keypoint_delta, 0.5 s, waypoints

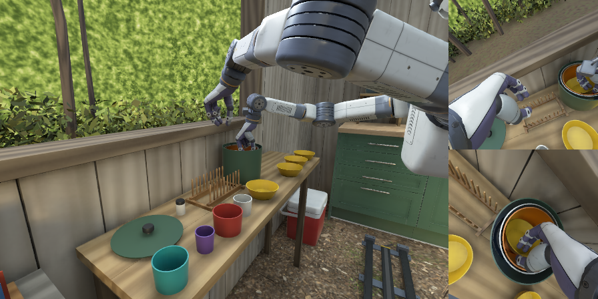R 114 238 913, 35 92 -20, -80 40 45, 13, tips 15 33 124, 24 60 125, 6 61 126, -10 41 64, -22 40 58. L -4 77 721, 14 97 21, 83 0 -56, 20, tips 15 -29 124, 24 -64 125, 6 -64 125, -10 -40 66, -21 -39 60. Base. Camera 362, 0 24 97, 100 0 0

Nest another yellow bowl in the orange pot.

R510455495475517515464509521t500500500i500500500m500500500r500499502l500500501 L500500500t500500500i500500500m500500500r500500500l499500500 B500500500
